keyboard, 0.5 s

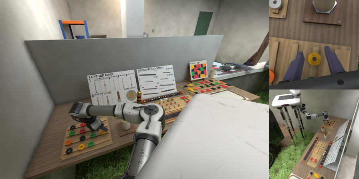R -194 545 465, 36 88 30, 64 -1 -77, 44. Base. Head -51 30. Camera 1392, 0 50 87, 100 0 0

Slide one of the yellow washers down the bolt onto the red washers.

> a9 f7 s2
